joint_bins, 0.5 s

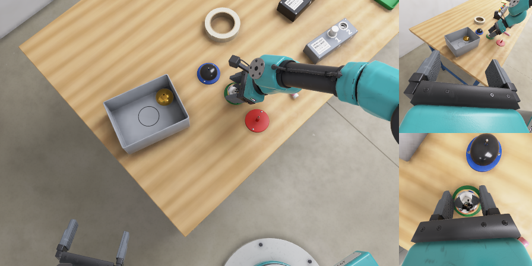R joints -3 46 91 29 18 105, 728 -160 32, 44 46 -77, 73 -68 1, 53. L joints 19 8 115 80 46 46, 529 305 272, 72 -63 -28, -68 -72 -12, 94. Camera 427 122 977, 24 -13 -96, -51 -86 -2

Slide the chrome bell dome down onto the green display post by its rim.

128 128 128 128 128 128 186 128 128 128 128 128 128 255
